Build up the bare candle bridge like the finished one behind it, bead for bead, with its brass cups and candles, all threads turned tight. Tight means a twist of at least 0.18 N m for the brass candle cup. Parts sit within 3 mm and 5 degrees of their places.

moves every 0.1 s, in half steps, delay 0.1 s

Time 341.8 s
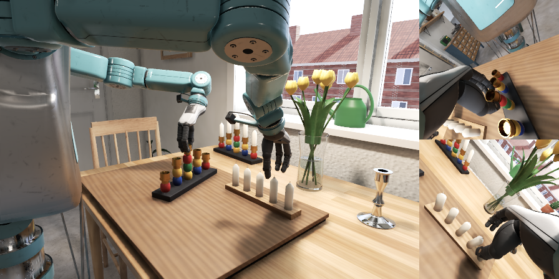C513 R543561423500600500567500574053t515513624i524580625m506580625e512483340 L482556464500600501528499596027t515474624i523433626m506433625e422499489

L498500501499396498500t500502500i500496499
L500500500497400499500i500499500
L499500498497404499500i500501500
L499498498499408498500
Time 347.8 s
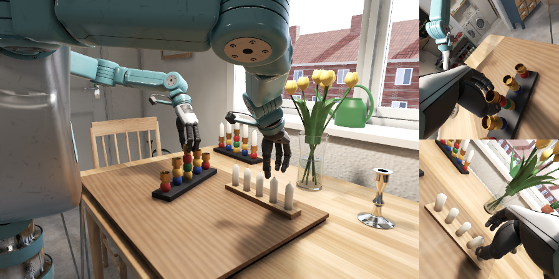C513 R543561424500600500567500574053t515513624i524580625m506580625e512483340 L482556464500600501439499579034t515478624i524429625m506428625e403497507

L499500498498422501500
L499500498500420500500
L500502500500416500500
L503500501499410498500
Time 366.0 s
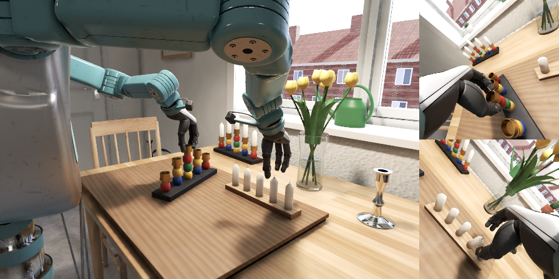C513 R543561424500600500567500574053t515513624i524580625m506580625e512483340 L482555464500600500458500409035t515478625i524428625m507428626e417507491

L500500500500502500500t500493500i500505500m499506500
L500500500500504500500
L500500500500508500500i500505500m500506500
L500500500500510500500t501496499i500501500m500502499
L501500502500518500500t501488497i499504499m500504498
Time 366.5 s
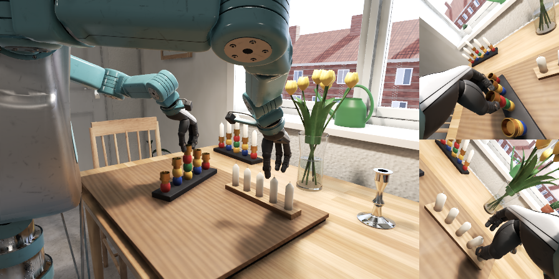C513 R543561424500600500567500574053t515513624i524580625m506580625e512483340 L482555464500600500456500410026t515474625i524433625m506433626e417507491

L501500502500530500500t501484495i499506498m500506497
L501500502500558500500t501484495e468480543
L501500502500588500500t501483494i499506498m500507497
L501500502500604500500t501480493i499507498m500509497
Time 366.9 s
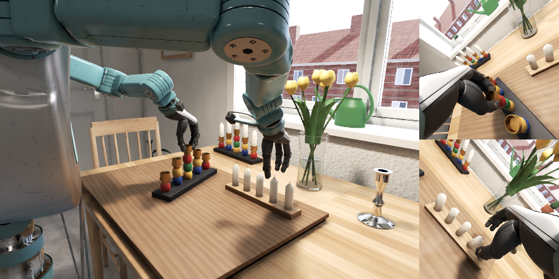C513 R543561423500600500567500574053t515513624i524580625m506580625e512483340 L482556464500600500435500424022t516471624i524435625m506434625e413505496

L501500502500608500500t501477492i499508497m500510496e440466558
L501500502500608500500t501475491i499509497m499511496
L501500502498606501500
L501500502497596499500t501476492i499508498e485452521
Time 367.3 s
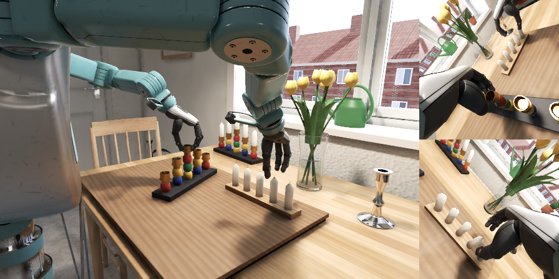C513 R543561423500600500567500574053t515513624i524580625m506580625e512483340 L482556464499600501401499490021t516471624i524436624m506434624e402498508

L501500502497582499500t501477492i499507498m500510496
L502500503500574500500t501479492
L504500502500574500500t500481494i499506498m500509497
L504500502500574500500t499483494m500508497
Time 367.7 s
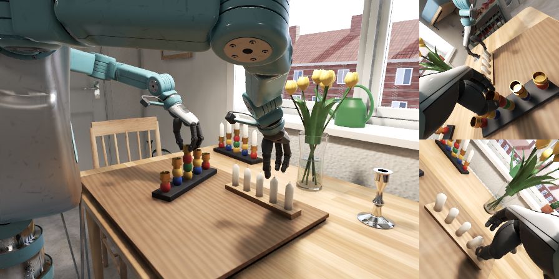C513 R543561423500600500567500574053t515513624i524580625m506580625e512483340 L482556464499600501413499550021t516471624i524436624m506434625e400491510

L503498501500578500500t498484495i499505498m500507497e528540473
L503500501500588500500
L504500500498598501500i499507498m500508497
L503498498498604501500t498481494i499508498m500509497
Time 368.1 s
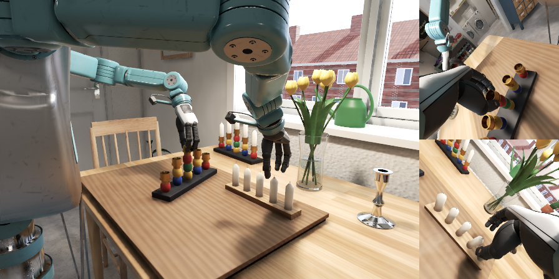C513 R543561424500600500567500574053t515513624i524580625m506580625e512483340 L482556464500600501454499589021t517470624i524435624m506434624e406497505

L503498498500606500500t499478492i498510497m500511496
L503498498500604500500t499477492m500512496
L503500498500596500500i498511497m500513495
L501498497500564500500
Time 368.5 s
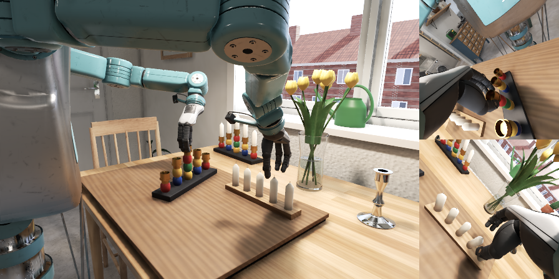C513 R543561424500600500567500574053t515513624i524580625m506580625e512483340 L482556464500600500527500596021t516470624i524435624m506433625e423497488

hold
L501498497t498479493i499509498m500512496
Lt499481494m500511496
Lt498487497i499505499m500508498
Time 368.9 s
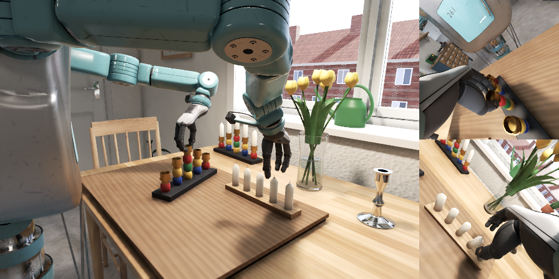C513 R543561424500600500567500574053t515513624i524580625m506580625e512483340 L482556464500600500553500585021t515470624i524435625m506434625e430495478

Lt499493498i499502499m500504498
L501498497500496500500t500499500i499500500m499500500
L501500497500482500500t500500499i500499500m500499500
L501500497500464500500t500501500i500499500m500498500e472502550
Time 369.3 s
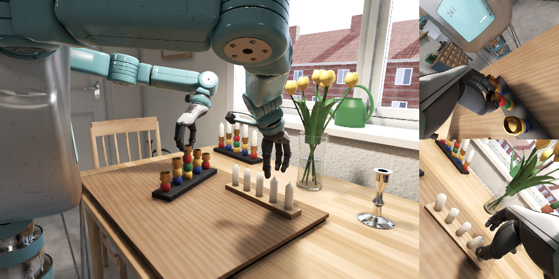C513 R543561424500600500567500574053t515513624i524580625m506580625e512483340 L482555464500600500552500586022t515472624i524435625m507434625e430495478

L502500499500440500500t500501500i500498500m500497500
L500500500500416500500t500501500i500497500m500496500
L498500501499402498500t501505500i500495500m500496500
L498500501497398499500t501505500e413504584
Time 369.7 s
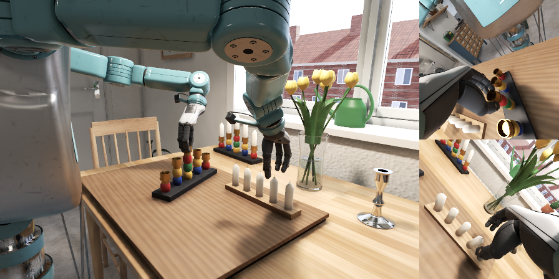C513 R543561423500600500567500574053t515513624i524580625m506580625e512483340 L482556464500600501513499599028t514474624i524432625m506431625e420497492

L500498500497398499500i500498500m500499500
L500500500499404498500t500501500
L498500501499412498500
L498500501497418499500
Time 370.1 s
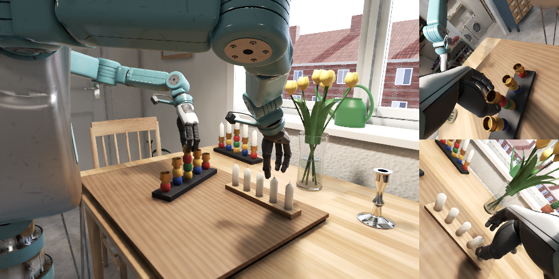C513 R543561423500600500567500574053t515513624i524580625m506580625e512483340 L482556464500600501444499583035t515479624i524429625m506428625e404496507

L500500500498422501500e479486515
L501500497498422501500
L502500499500416500500
L501500502500412500500
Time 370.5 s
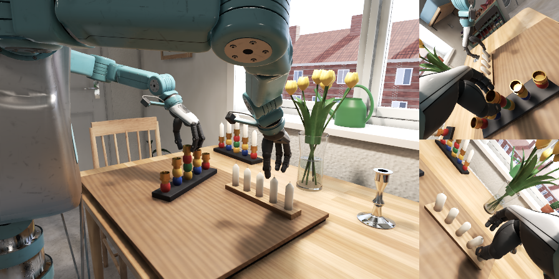C513 R543561423500600500567500574053t515513624i524580625m506580625e512483340 L482556464499600500408499539035t515478624i524429625m506428625e399493510

L503498501501406497500
L503498501501400497500
L503500501500396500500
L501500502500394500500e560528442
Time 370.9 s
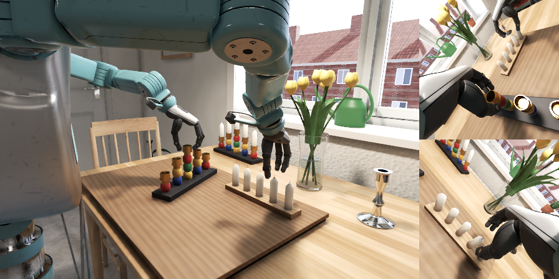C513 R543561424500600500567500574053t515513624i524580625m506580625e512483340 L482555464500600500404500474035t515478624i524429625m506428625e403500506

L500500500502394499500
L500500500503400501500
L499502498501434502500
L499502498501472502500
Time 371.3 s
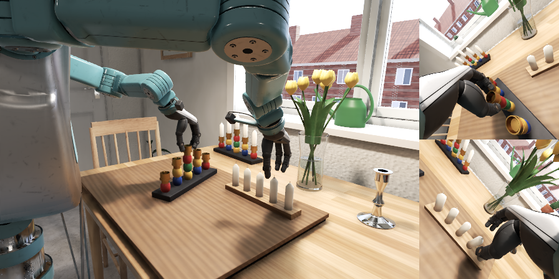C513 R543561424500600500567500574053t515513624i524580625m506580625e512483340 L482555464501600500440500420035t515478624i524429625m506428625e415507493

hold
hold
hold
L500500500500504500500t500495500i500504500m500505500
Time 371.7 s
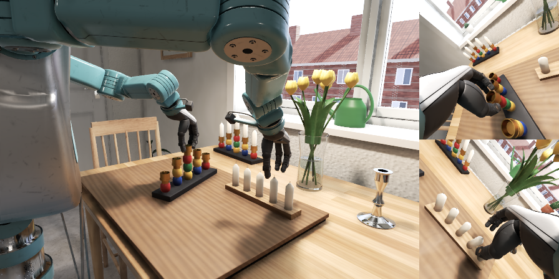C513 R543561424500600500567500574053t515513624i524580625m506580625e512483340 L482555464500600500458500409035t515478624i524429625m506428625e417508490

L500500500500506500500
L500500500500506500500t500495500i500504500m500505500
L500500500500510500500t500496500i500504500m500505500
L500500500500518500500t500501500i500504500m500505500e493488516
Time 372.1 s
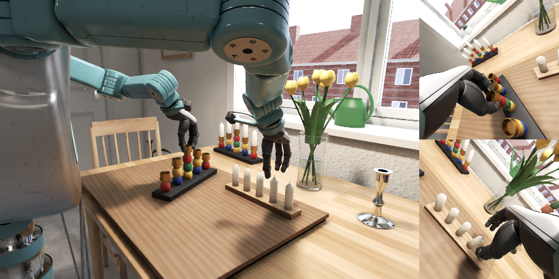C513 R543561424500600500567500574053t515513624i524580625m506580625e512483340 L482555464500600500455500411027t515474624i524432625m506433625e417508491

L501500502500530500500i500504500m500499500
L500500500498558501500t500492498i499502499m500503498
L500500500498588501500t502475492i498508497m499509496
L500500500500604500500t503465487i498514495m499516493e438468564
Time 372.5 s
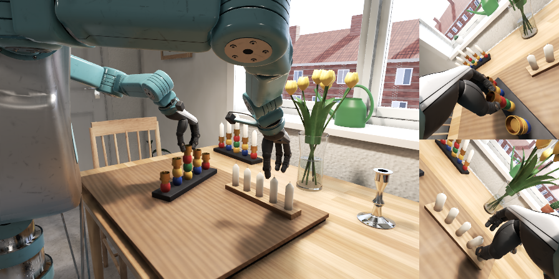C513 R543561423500600500567500574053t515513624i524580625m506580625e512483340 L482555464500600500435500424024t516474624i524436625m506434625e413505496

L500500500500606500500t503465485i498516494m499517492
L501500502500606500500t503464484i498517494m500518492
L501500502498606501500
L501500502497594499500t502467485i497516494m500517493e486450523
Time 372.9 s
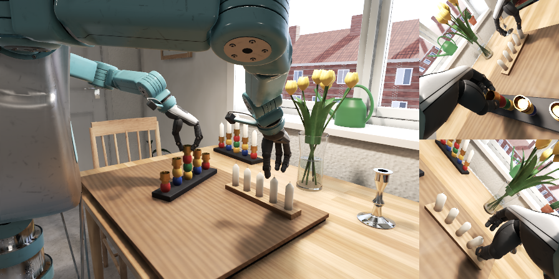C513 R543561424500600500567500574053t515513624i524580625m506580625e512483340 L482556464499600501401499490019t516471624i524436624m506436624e401499508

L501500502497582499500t502469487i497515495m499516493
L501500502500574500500t501471489i497513496m499514494
L503500501500572500500t501474490i498512496
L503500501500574500500t500476491i498512496m500512495
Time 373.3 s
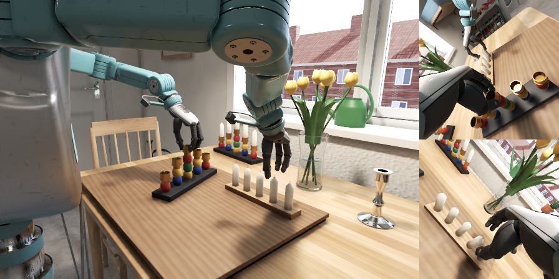C513 R543561423500600500567500574053t515513624i524580625m506580625e512483340 L482556464499600500413499550020t517471624i524436625m506436625e400491511

L503500501500578500500t499478492i499511496m500511495
L502500499500588500500t497478493m500510496
L502500499500600500500t496478492
L500500500500606500500t495476491i498513496m499511495
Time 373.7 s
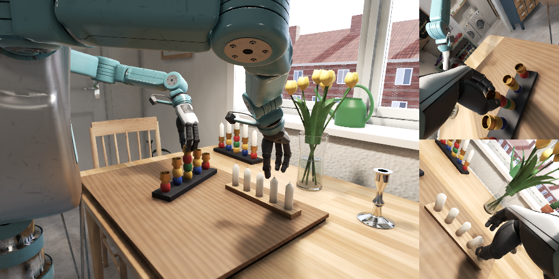C513 R543561423500600500567500574053t515513624i524580625m506580625e512483340 L482556464500600501454499589020t520471624i524435625m506436624e406496506

L500500500500608500500t493475490m499512495
L499498498501604502500t492475490i497514496
L501498497501598502500t491474489i497515495m501513495
L499498498501566502500t490474490
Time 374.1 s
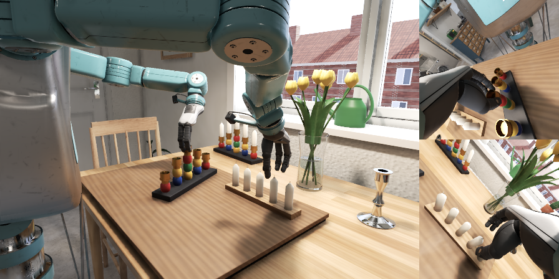C513 R543561424500600500567500574053t515513624i524580625m506580625e512483340 L482556464501600500526500597018t523469623i524435625m505437624e423497489

Lt489475490i498517494m501511495
Lt487475490i498516494m501509495
Lt486477491i499516495m501508496
L494498501502504503500
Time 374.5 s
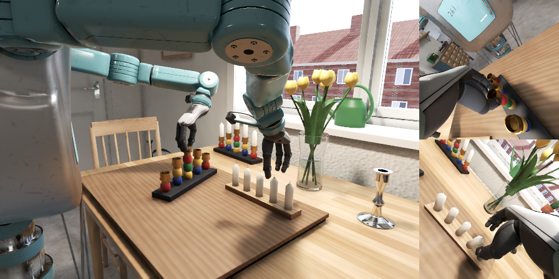C513 R543561423500600500567500574053t515513624i524580625m506580625e512483340 L483556464501600499552500586018t523470624i523434625m505439624e430495478

Lt485478491i499515495m501507496
Lt485478491i498514495
Lt485479492i498514496
R498506501t501505500i500495500m500495500 L494498501501502502500t494489497i499508498m501504498
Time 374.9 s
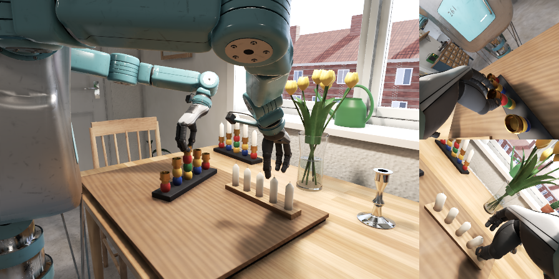C513 R543561423500600500567500574053t515513624i524580625m506580625e512483340 L483556464501600499552500586019t521470624i524434625m505438625e430495477

R497520499t501511500i500489500m500490500 L494498501501500502500t500499500i500501500m500501500
R497534499499498498500t500512500i500488500m500488500 L494498501501498502500t501501500i500499500m500499500
R500548500t500511500i500487500m500488500 L494500501501494502500t500501500i500498500m500498500
R500552500500500500500t500511500i500494500m500489500 L496500500501482502500t499502500i500498500m500498500
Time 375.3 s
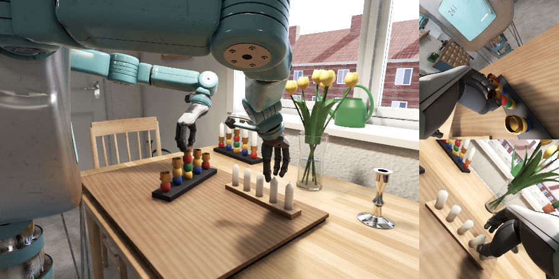C513 R543564423500600500567500574039t515519625i524573626m506574625e512485341 L483555464501600500551500586021t522471624i524433625m505438625e430495479

R500546500t500504500i500494500m500495500 L496500500499468503500t499502500i500497500m500498500e474502542
R498534501t500504500i500496500m500496500 L497500499499446503500t497508500i500493500m500490500
R500522500t500504499i499496499m500498499 L498500501501416502500t496514500i500488500m501482500
R500512500t502518494i498491497m500491497 L498502501500394500500t495512500m501485500e408510599
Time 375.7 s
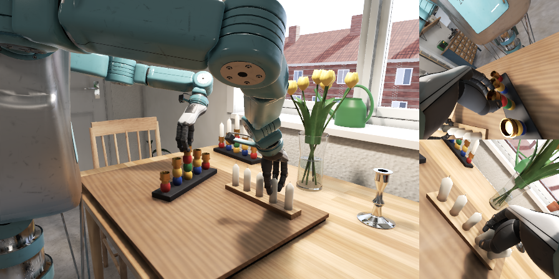C513 R543575423500600500567500575018t515529625i524562626m506563625e512491344 L482555464500600500529500596029t521475624i524429625m505433625e424496488

Rt503529489i498486495m499486494 L498500501499386498500i499495500m501492500
Rt502525491i498488496m499488495 L497488499497404499500t497503500m500499500
Rt502521492i498489496m500489495 L494468499497440499500
Rt501517494i498492497m500492497 L483456506499466498500
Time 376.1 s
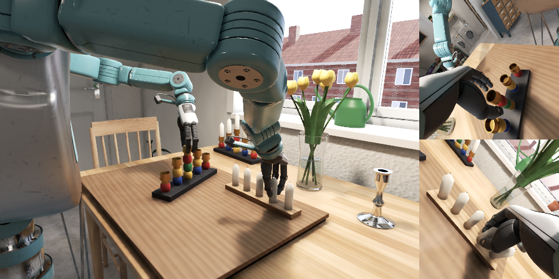C513 R543576423500600500567500574012t515533624i524560625m505560625e512492344 L482555464500600501456499590052t516486624i524420625m506419625e407496505

Rt501513496i499493498m500494498 L459458518500468500500e444462542
R500490500t500510497i499495499m500495499 L439474526500462500500e425464546
R500470500t500508498i500496499m500496499 L427498531500460500500e413476542
R499440503500502500500t500505499i500497499m500497499 L425516530498460501500
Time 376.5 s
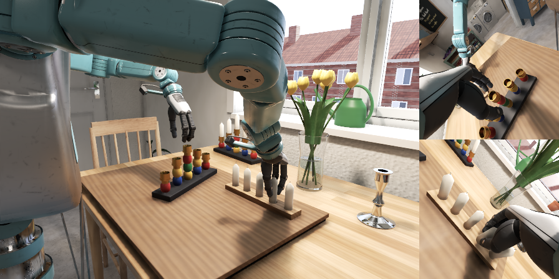C513 R543576423500600500567500574013t515533624i524561625m506561625e512491344 L474547467500600501434500575053t515487624i523420625m506420625e395489513

R495414508500506500500t500503499e504452488 L426526529498460501500
R487402520500510500500t500503499i499499499m500498499e504448495 L425532527498460501500
R475402536500512500500t500502499e504454510 L426534529498460501500
R461412555500512500500i500499500e504462533 L428534528500460500500
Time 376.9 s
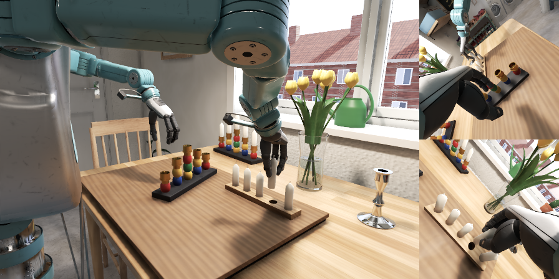C513 R542560425500600500570500572015t515531624i524560625m506561625e513483341 L459552474500600500415500552053t515487624i523420625m506420625e376488519

R448432572498512501500t500506499i500497500m500497499e503472559 L432536528500462500500
R439456584498512501500t501510497i500495499m500495498e501482577 L444538523500466500500
R436480591500512500500t501512496i499495498e496492592 L461538517500474500500
R436494594500512500500t500509497e488502603 L479528508500486500500
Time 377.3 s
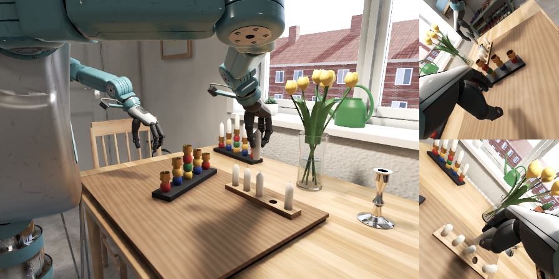C513 R533546437500600500575500566015t515531624i524560625m506561625e513477352 L446558479500600500405500530053t515487624i523420625m506420625e360492520

R434506595500512500500t500508498i499496499e481508606 L492514502501494502500
R433512593500510500500t500509498i499495499m500494498e472512607
R433516593500510500500t501512497i499494498m500493497e462516606 L501500502500500500500
R433516593502512499500t501511497i499494498e453520604
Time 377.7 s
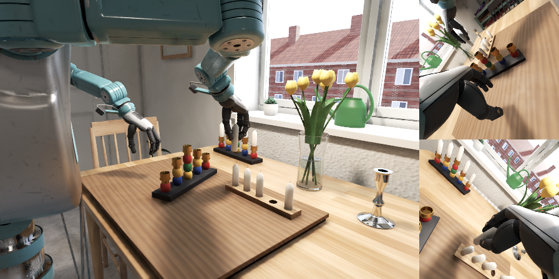C513 R518545459500600500581501559014t515532624i524560625m506560625e509478374 L442563480500600500402500520053t515487624i523420625m506420625e357494519

R433518593502512499500t500509498i499496499m500495498e444522603 L500500500
R436520591500512500500t500507498i499497499m499496498e435524596
R441522583500510500500t500506499m499497499
R452524567502508499500t500505499i500498499e438538567
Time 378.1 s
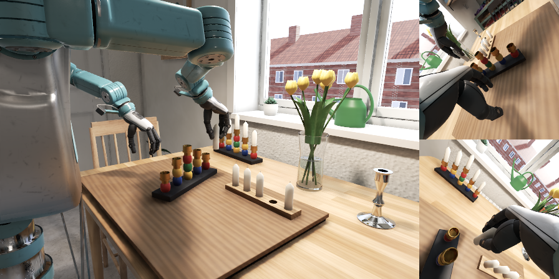C513 R504549479499600500586501551014t515532624i524560625m507560625e498482396 L442563480500600500402500521053t515487624i523420625m506420625e357494519

R470526542502506499500t500504499i500498500m500498499e456544539
R485522521i500499500e474536518
R495512508t500503499
hold
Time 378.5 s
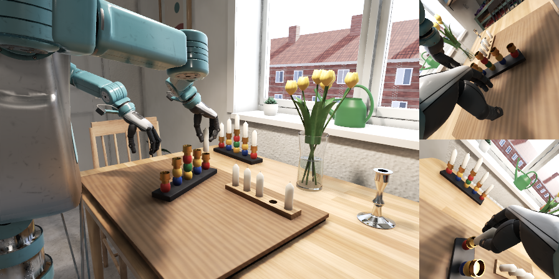C513 R496554489499600500588501547015t515531624i524560626m506560625e487490406 L442563480500600500402500521053t515487624i523420625m506420625e357494519

Rt500502500m500498500
Rt500504499
Rt500505499m500498499
R500502500t500504499
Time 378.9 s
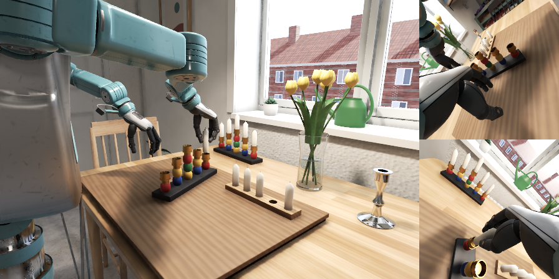C513 R496555489500600500588500547015t515531625i524560625m506560626e487491406 L442563480500600500402500521053t515487624i523420625m506420625e357494519

R498506501t500503499e497512502
R498514501e496520500
R500520500e494526501
R500520500501500497500t501505499e493522500
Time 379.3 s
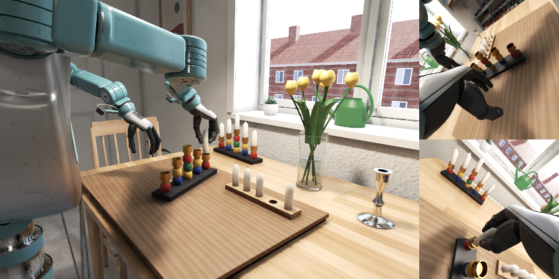C513 R496556489500600500588500547015t515531624i524560625m506560625e487493406 L442563480500600500402500521053t515487624i523420625m506420625e357494519

R500520500t501507498i499497499m500497499e493520500
R500516500t501508498m500496499e494518499
R500512500e496518498
R500506500
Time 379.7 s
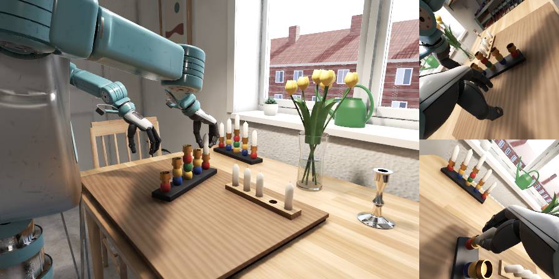C513 R496560489501600500588499547014t515532624i524560625m506560625e485497406 L442563480500600500402500521053t515487624i523420625m506420625e357494519

Rt500506499
hold
Rm500497499
Rt500505499i500498500
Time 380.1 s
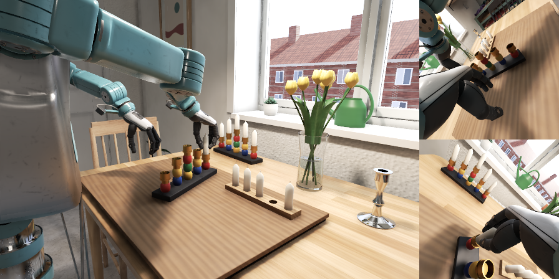C513 R496561489501600500588499547014t515531624i524560625m506560625e485498406 L442563480500600500402500521053t515487624i523420625m506420625e357494519

R500502500498502501500t500503499i500499499m500499499
R500502500498504501500t500501500i500499500m500499500
Rt500499500i500501500m500501500
R500500500t500498500i500502500m500502500
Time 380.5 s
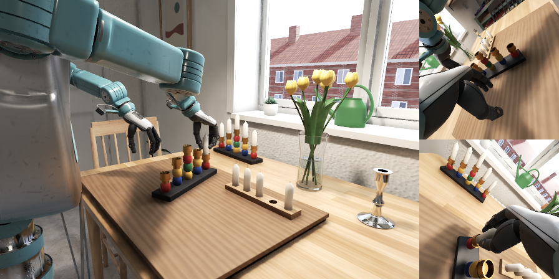C513 R496561489501600500589500546015t515531624i524560625m506560625e484498406 L442563480500600500402500521053t515487624i523420625m506420625e357494519

R500492500t500498500i500503500m500503500
R500474500t500497500i500503500m500503500
R505452497t500493500i500508500m500508500
R509438488t500488500i500513500m500513500
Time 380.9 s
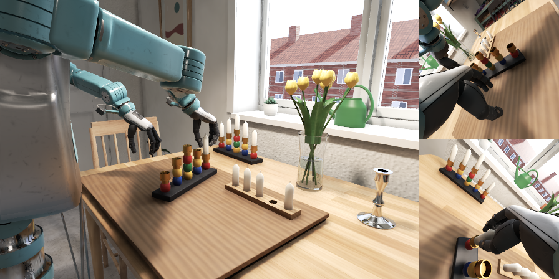C513 R496558489500600500589500546020t515528625i524563625m506563625e485497406 L442563480500600500402500521053t515487624i523420625m506420625e357494519

R522446470t500486500i500516500m500515500
R540478443t500490500m500511500e557486444
R553508425e563498426
R557524418e558506419
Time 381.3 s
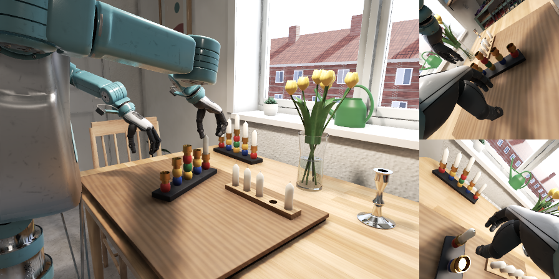C513 R502549481501600500589499546050t515514625i524579625m506579625e493493399 L442563480500600500402500521053t515487624i523420625m506420625e357494519

R556528419e550510417
R555528417500498500500e543510417
R556526419e536510414
R557526418e531506417
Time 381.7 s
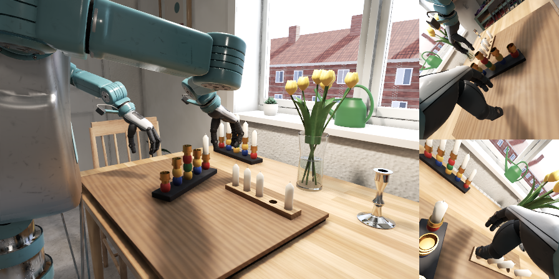C513 R513554465501600500589499546052t515513625i524580625m506580625e504495382 L442563480500600500402500521053t515487624i523420625m506420625e357494519

R553526423e524504422
R549524430e518502430
R538518444
R529514459
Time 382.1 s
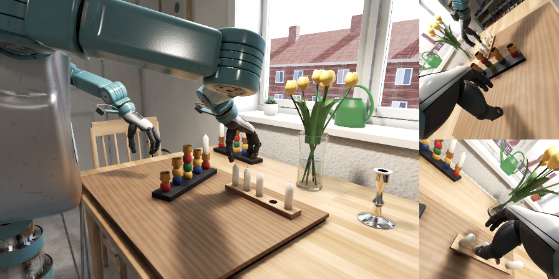C513 R525560448501600500588499547052t515513625i524580625m506580625e510496366 L442563480500600500402500521053t515487624i523420625m506420625e357494519

R518508475
hold
hold
hold
